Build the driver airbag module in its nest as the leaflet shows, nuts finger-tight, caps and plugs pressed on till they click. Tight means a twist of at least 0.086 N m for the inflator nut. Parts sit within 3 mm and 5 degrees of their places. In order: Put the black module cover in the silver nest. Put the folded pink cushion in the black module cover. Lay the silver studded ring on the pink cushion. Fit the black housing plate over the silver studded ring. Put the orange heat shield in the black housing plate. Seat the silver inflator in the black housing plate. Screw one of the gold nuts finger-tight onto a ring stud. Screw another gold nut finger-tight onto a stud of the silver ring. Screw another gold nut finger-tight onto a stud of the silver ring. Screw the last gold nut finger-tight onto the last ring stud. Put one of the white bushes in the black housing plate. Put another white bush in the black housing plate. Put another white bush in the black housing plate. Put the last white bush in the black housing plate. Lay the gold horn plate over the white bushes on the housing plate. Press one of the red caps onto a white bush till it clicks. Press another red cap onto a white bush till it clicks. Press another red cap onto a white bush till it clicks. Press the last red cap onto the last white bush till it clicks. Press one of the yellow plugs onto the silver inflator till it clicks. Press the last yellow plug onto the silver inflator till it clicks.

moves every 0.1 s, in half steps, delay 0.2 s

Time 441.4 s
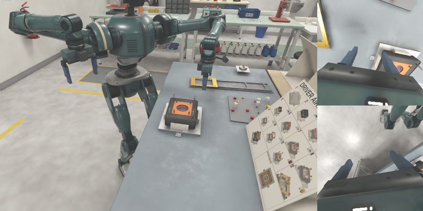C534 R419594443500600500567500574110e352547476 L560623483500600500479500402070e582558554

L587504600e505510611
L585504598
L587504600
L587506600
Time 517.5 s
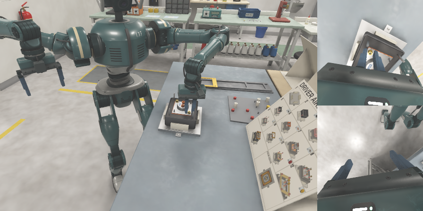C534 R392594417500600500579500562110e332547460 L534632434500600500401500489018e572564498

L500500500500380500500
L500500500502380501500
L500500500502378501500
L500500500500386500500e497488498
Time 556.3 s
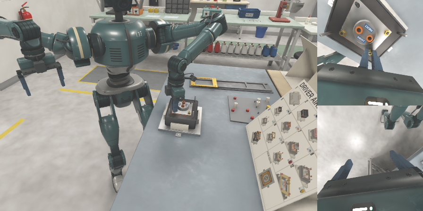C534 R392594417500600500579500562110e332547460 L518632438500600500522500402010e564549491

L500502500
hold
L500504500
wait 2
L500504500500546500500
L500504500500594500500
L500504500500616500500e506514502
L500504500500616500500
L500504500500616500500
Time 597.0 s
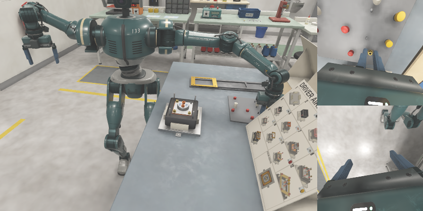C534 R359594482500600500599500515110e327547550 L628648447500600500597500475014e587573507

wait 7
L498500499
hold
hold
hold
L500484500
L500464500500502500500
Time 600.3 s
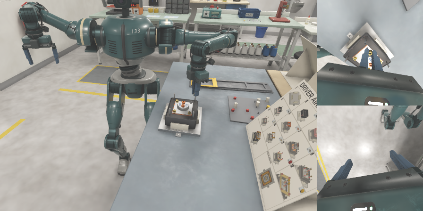C534 R359594482500600500599500515110e327547550 L541622455501600500537499407010e588570514

L497518500
hold
hold
L502500501
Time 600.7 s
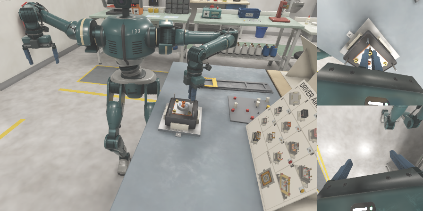C534 R359594482500600500599500515110e327547550 L539628455500600500535500406010e588570512

hold
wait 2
L499508502
L499516502
L500518503
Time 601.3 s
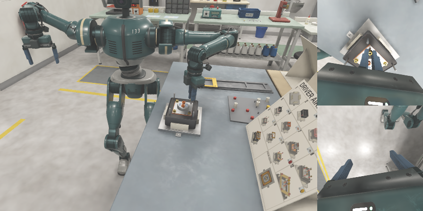C534 R359594482500600500599500515110e327547550 L539628455500600500536500407010e588570512

L500516500
L500514500
L500512500
L500508500
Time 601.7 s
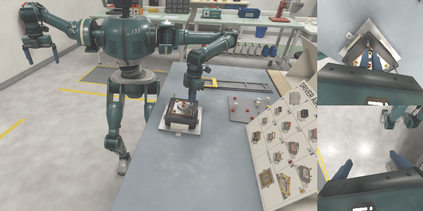C534 R359594482500600500599500515110e327547550 L539631455500600500535500407010e588570512

hold
hold
L500504500500548500500
L500504500501596498500
L500506500501620498500
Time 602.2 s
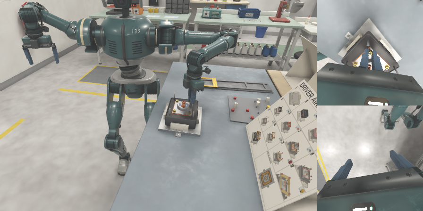C534 R359594482500600500599500515110e327547550 L539632455500600500535500407010e588571512

L500504500501620498500
L500504500500622500500
L500504500500622500500e497496500
L500504500500622500500
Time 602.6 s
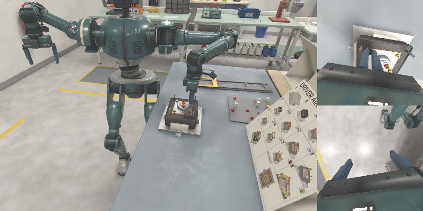C534 R359594482500600500599500515110e327547550 L539632455500600500462500407010e588571512

L500504500501622498500
L500504500500622497500
L500504500498620499500
L500504500500620500500
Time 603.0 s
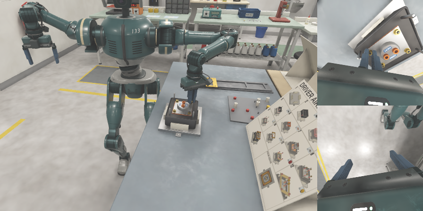C534 R359594482500600500599500515110e327547550 L539632455500600500405500469010e588571512

L500504500501622498500
L500504500501622498500e497494498
L500504500501620498500
L500504500500622500500
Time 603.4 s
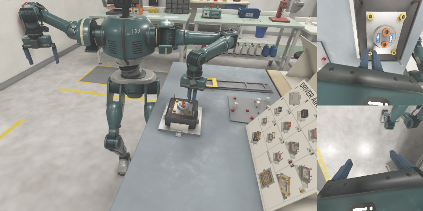C534 R359594482500600500599500515110e327547550 L539632455500600500415500552010e588571512

L500504500500622500500
L498504499501622498500
L498504499501620498500
L498504499500620500500
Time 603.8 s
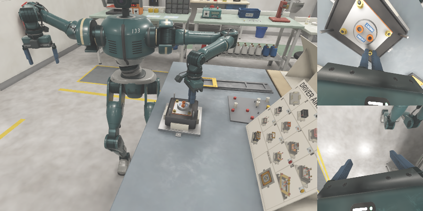C534 R359594482500600500599500515110e327547550 L539632455500600500484500599010e588571512

L498504499500622500500e499496502
L498504499500622500500
L498504499500622500500
L498504499500622500500
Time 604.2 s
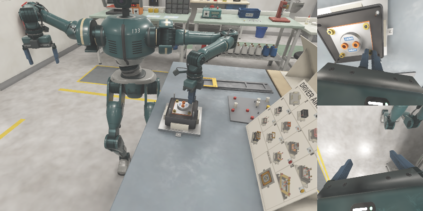C534 R359594482500600500599500515110e327547550 L539632455500600500555500583010e588571512

L498504499500622500500
L498504499500622500500
L498504499498614499500
L498504499498574499500
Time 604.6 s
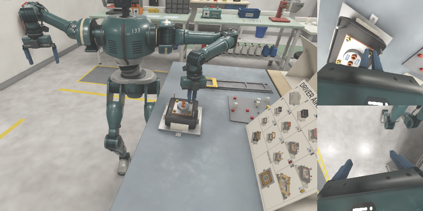C534 R359594482500600500599500515110e327546550 L539632455500600500600500501010e588571512

L498504499500530500500
hold
hold
L498504499500500500510
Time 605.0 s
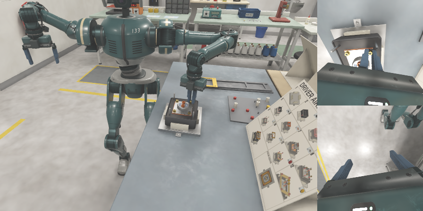C534 R359594482500600500599500515110e327546550 L539632455500600500586500449010e588571512

L498504499500500500508
hold
hold
L500500500500492500500
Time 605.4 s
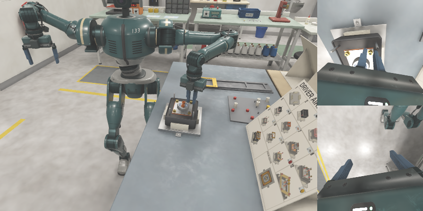C534 R359594482500600500599500515110e327546550 L538633455500600500586500449018e588571512

L500500500500452500500
L500500500500408500500
L500500500499384502500
L500498500499380502500
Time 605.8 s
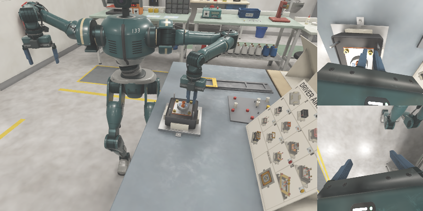C534 R359594482500600500599500515110e327546550 L539633455500600500595500470018e588571512

L500500500500378503500
L498500499500378503500
L500500500500378500500
L500498500500378500500e497496500
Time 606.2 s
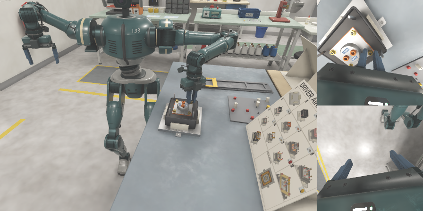C534 R359594482500600500599500515110e327546550 L538633455500600500585500553018e588572512

L500498500499378502500
L500500500499380502500
L500500500502380501500
L500500500502380501500
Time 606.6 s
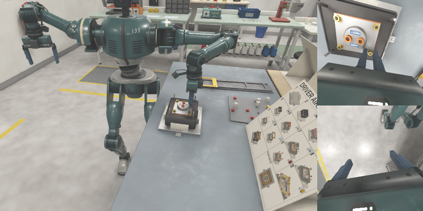C534 R359594482500600500599500515110e327546550 L538632455500600500514500599018e588572512

L500500500500378500500
Re501500498 L500500500499378502500e500494503
L500500500499378502500
L500498500500378500500
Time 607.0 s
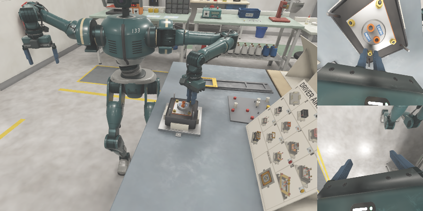C534 R359594482500600500599500515110e327546550 L538632455500600500433500575018e588572512

L500500500500378500500
L500500500500378500500
L500500500499378502500
L500500500499380502500
